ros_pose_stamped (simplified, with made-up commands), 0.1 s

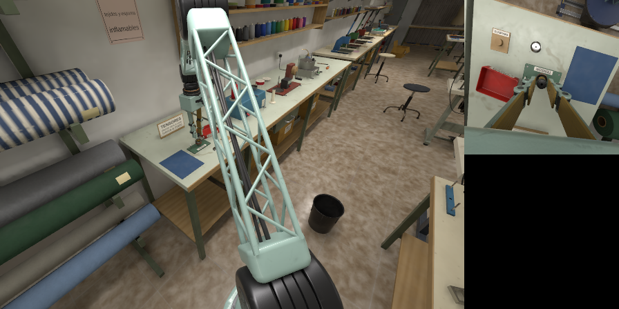R 803 -506 982, 0 0 -100, -11 99 0, 34. Camera 33 142 1607, 48 -61 -62, -79 -62 0
pose: {position: {x: 0.8034, y: -0.5064, z: 0.9822}, orientation: {x: 0.055, y: -0.998, z: 0.000, w: 0.000}}
gripper: {position: 0.0344}

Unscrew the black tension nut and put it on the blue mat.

pose: {position: {x: 0.8032, y: -0.5063, z: 0.9822}, orientation: {x: -0.128, y: -0.992, z: 0.000, w: 0.000}}
